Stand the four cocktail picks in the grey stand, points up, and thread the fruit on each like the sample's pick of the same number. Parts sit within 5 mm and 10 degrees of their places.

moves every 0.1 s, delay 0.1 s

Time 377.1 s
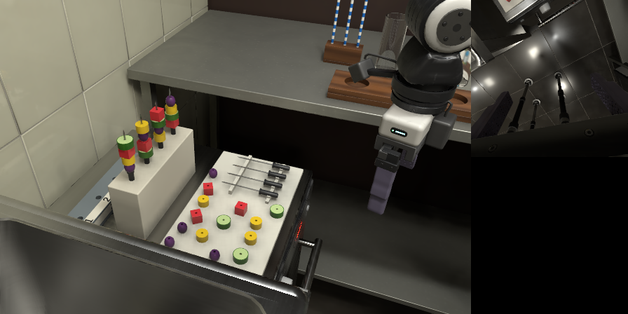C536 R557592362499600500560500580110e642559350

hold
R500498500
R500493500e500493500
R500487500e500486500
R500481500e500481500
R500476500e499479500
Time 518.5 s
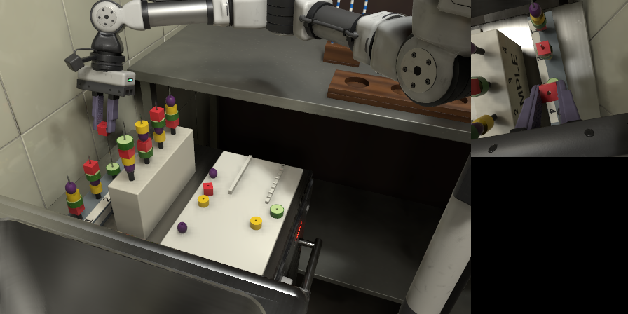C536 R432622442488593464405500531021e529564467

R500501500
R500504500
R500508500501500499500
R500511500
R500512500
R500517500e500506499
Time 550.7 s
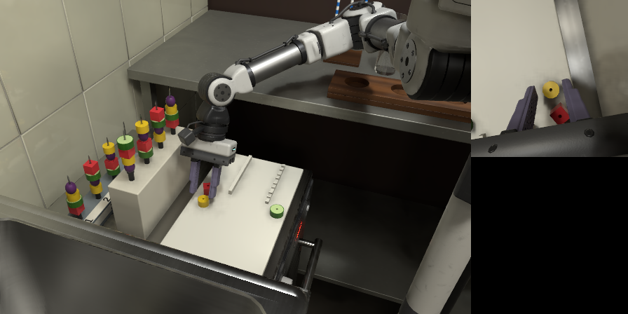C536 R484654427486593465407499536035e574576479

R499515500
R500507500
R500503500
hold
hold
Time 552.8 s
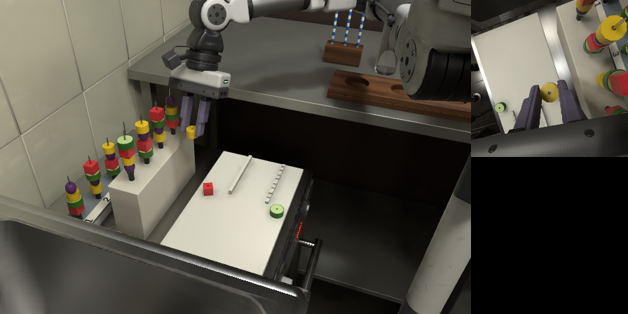C536 R480615430483593467410499544024e574555481

R471460518500509500500e483481497
R463472523500510500500e477484496
R457483528500510500500e472490495
R454493530500510500500e469495494
R453500531500511501500e467500493
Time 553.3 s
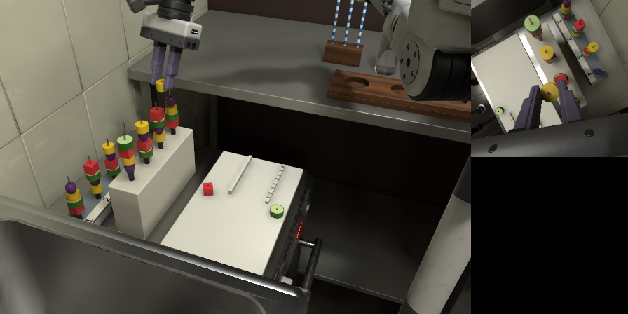C536 R463593441478593469419500559024e564545479

R454507531501511501500e466503492
R457514529501510501500e469508492
R465527523501508501500e473514493
R475540517501506501500e479519495
R486547510
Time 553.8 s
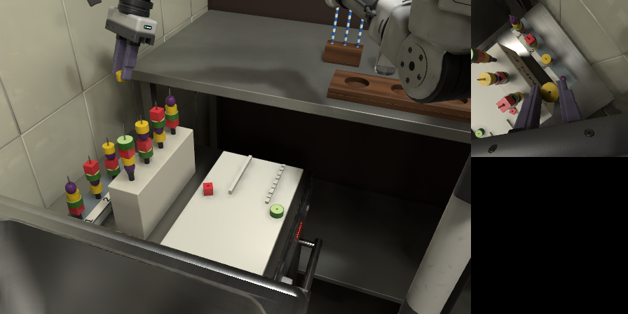C536 R440598456473593474431500572024e546548475

R495548504
R500540501
R501529500e500511501
R501515500
hold
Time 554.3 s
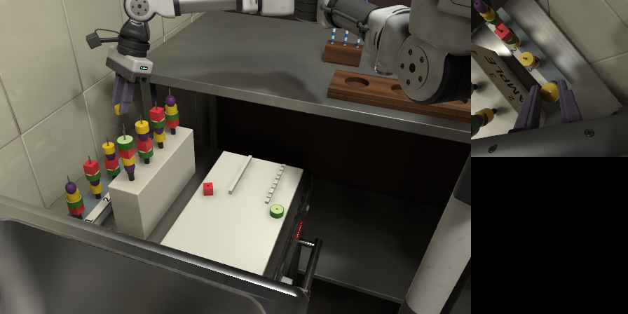C536 R437620459472593475433500574024e543559475

R500500500
hold
R500501500
R500506500
R500511499
R500512499
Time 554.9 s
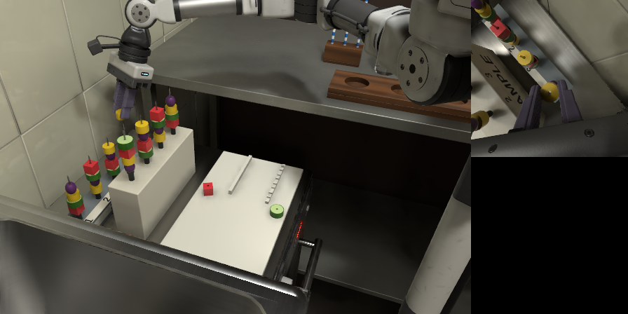C536 R437623459472593475433499574024e543560475

R500512500
R500515501
R500521500
R500527500
R500530500e499513498
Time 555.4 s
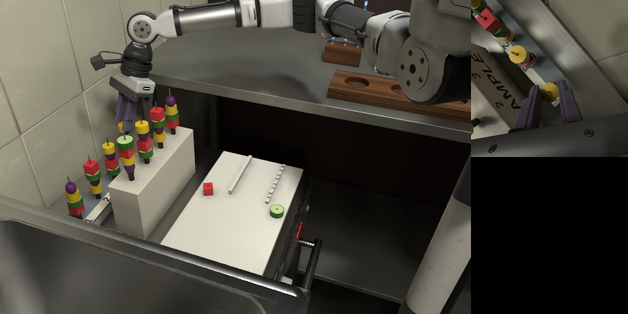C536 R437632459472593475433500574024e543565474

R500526499
R500519500
R500512500
R501506500500500500513
hold
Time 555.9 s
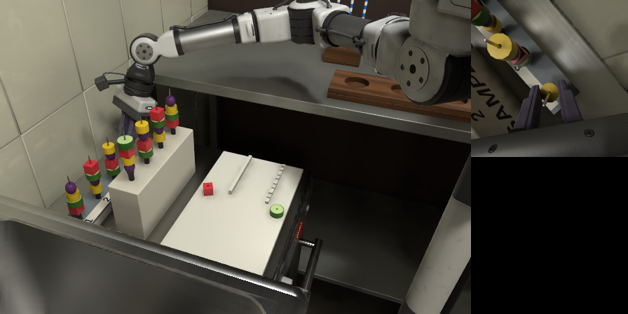C536 R437643459472593475433500574024e542571473

R500501500
hold
hold
hold
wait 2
R500485500
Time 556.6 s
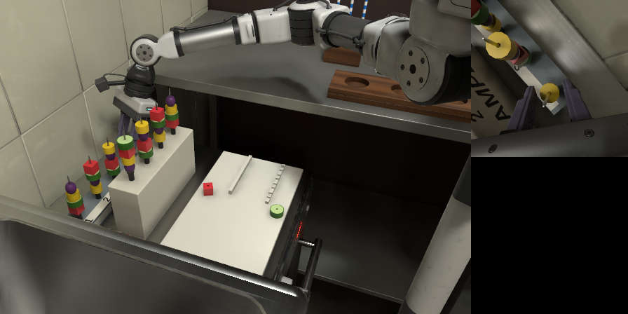C536 R437643459472593475433500574037e542572473

R500469500500500500495e502482503
R500456500e501475503
R500449500e503473503
R500447500e502473503
R501447500e501474501
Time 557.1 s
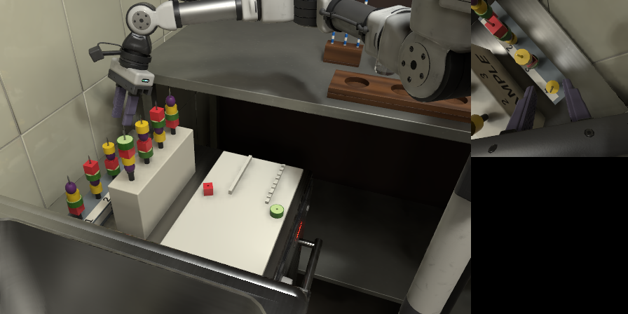C536 R437623459471593475433499574034e543562475

R505446498500501499500e505472501
R511448495500503500500e510470502
R522456490500506500500
R534467486499509500500
R542480483499511500500e543481509
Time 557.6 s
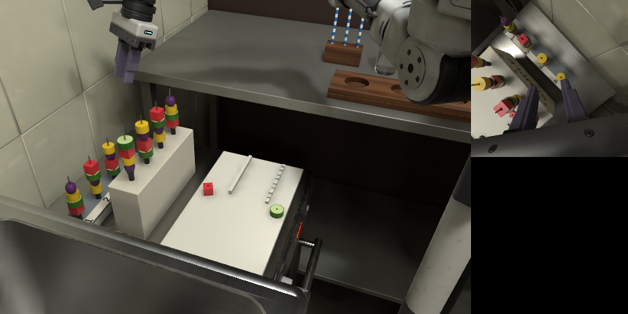C536 R444597456470593477438499579032e549547476

R547492481500512499500e546482507
R549500479500513499500e547483504
R549507479499513500500e547489502
R546517481499513500500e541493500
R540528483499512500500e533498499
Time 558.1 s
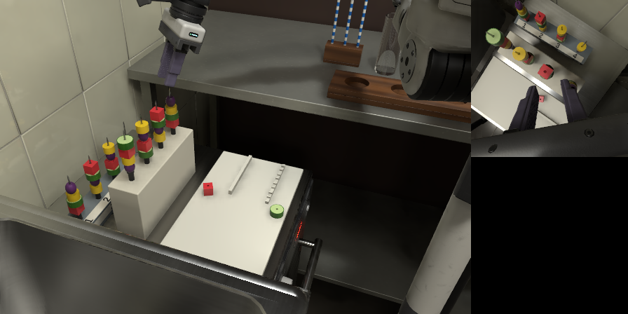C536 R469595445465592485459499591032e574538479

R530539487499511499500e523505501
R522547491499509499500e511512502
R514552494500507500500e504518504
R509553496500506500500e496523504
R507553496500505500500e496527505
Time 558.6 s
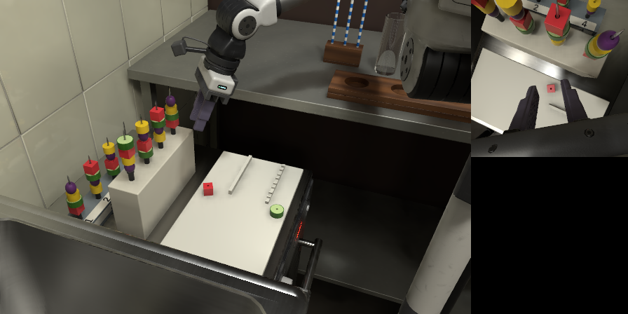C536 R482618439463592491475500597032e584542479

R507553496500505500500e495531504
R508553497500506500500e497534503
R507551498500506500500
R505543498
R503532499500502500500
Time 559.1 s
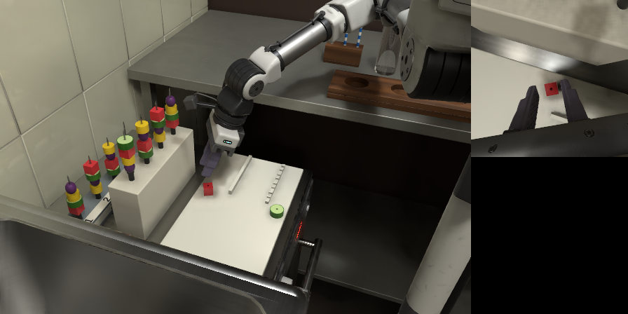C536 R486647438463593494485500599032e582559481

R501517499
R500505500
hold
hold
R500510500e497503500
R501519500
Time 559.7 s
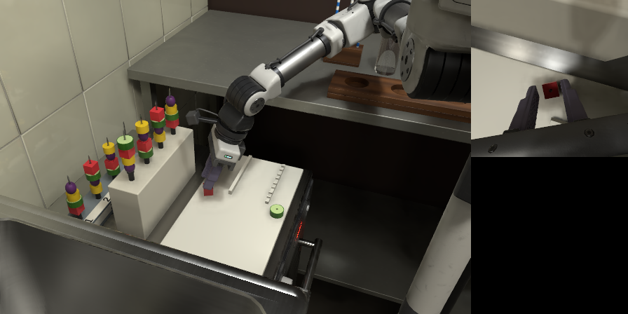C536 R486653437462593495487500599032e582566481

R500516500
R500508500
R500503500
hold
hold
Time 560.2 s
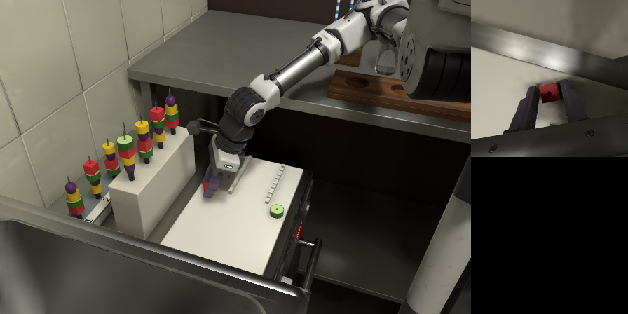C536 R486660437462593495486500599032e581570480

R500500500501500500485
hold
hold
hold
hold
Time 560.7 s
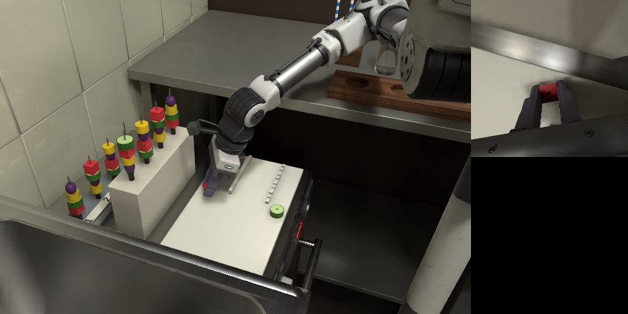C536 R486660437462593496486499599021e581570480

hold
R500497500500500500494
R500485500
R500470501500499500500
R498456501500497500500
R496448502500494499500
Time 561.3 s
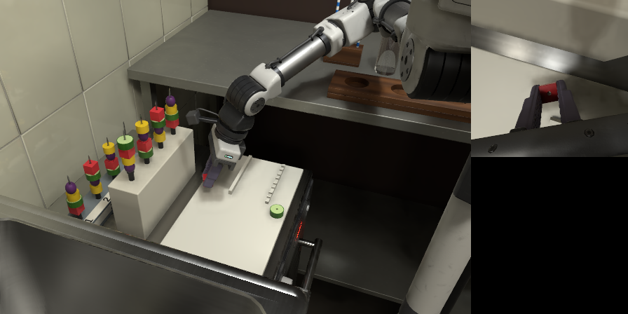C536 R486651438462593495485499599021e582566481

R494446502499491499500e502455499
R492446503499490500500e504457497
R492445503500489500500e503464495
R492445503500489500500e505471495
R490446504500489500500e503479496
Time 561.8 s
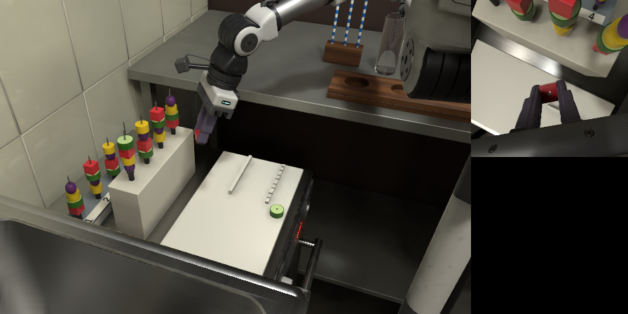C536 R483621439464593489468499595021e583544480

R487448505500487500500e498486497
R478454509499485500500e487493499
R469461512499483500500
R461473516500481500500
R457484518500481500500e456511500
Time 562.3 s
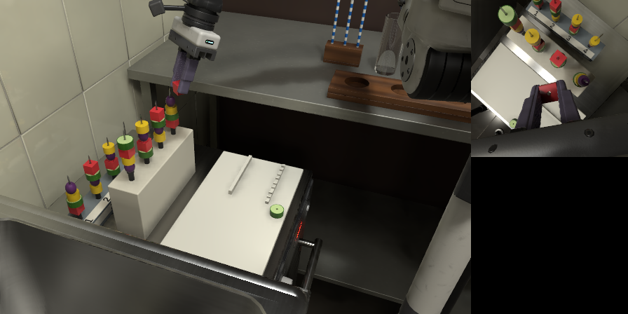C536 R471595444469593479443500582021e579537478

R453493520500481500500e451512497
R451500521501481501500e448515494
R452507520501481501500e447517490
R456515519501482501500e449518487
R465528515501483500500e457523486
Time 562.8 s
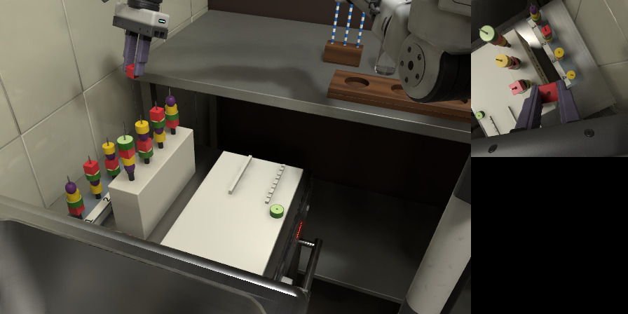C536 R446594454479592468418500557021e552545476

R474540511501485500500e466526487
R486547507501488500500e479527491
R495548503501492501500e490524497
R500541501501496501500e496519499
R500529501500498500500
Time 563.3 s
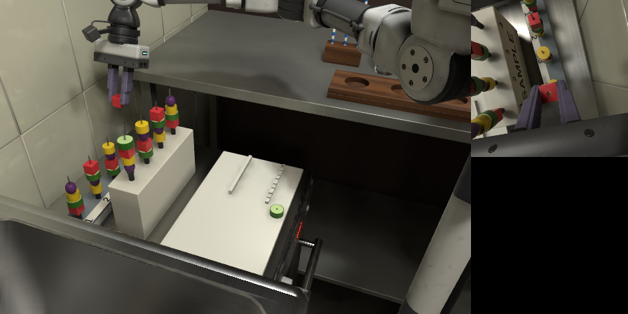C536 R437616458486592465407500537021e535558471

R501515500
R500505500
hold
hold
R500505500501500500500
R501510500502500500500
